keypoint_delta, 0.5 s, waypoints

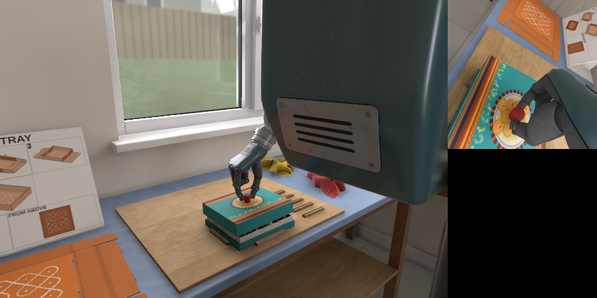R 56 322 714, 2 100 -2, -90 1 -43, 8, tips 15 30 124, 16 61 125, 7 45 63, -10 43 56, -22 41 51. Base. Camera 422, 0 26 97, 100 1 0

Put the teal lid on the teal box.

R501504500493500496508500503t501512497i502489496m500500500r500500500l501499501 B500500500
